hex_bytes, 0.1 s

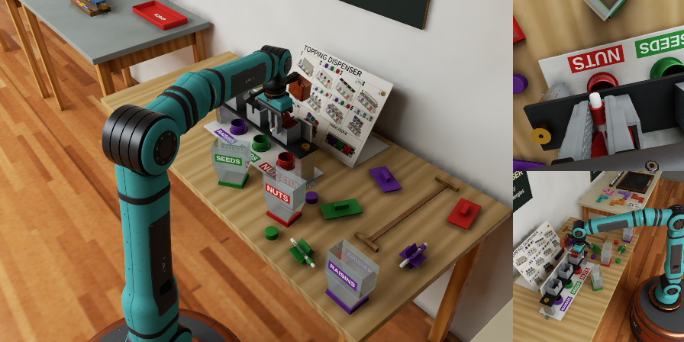R 31 822 1194, 1 100 0, -62 1 79, 15. Base. Camera 1000, -2 64 77, 100 4 0

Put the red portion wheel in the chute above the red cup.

80280081F800800800FFF800800800
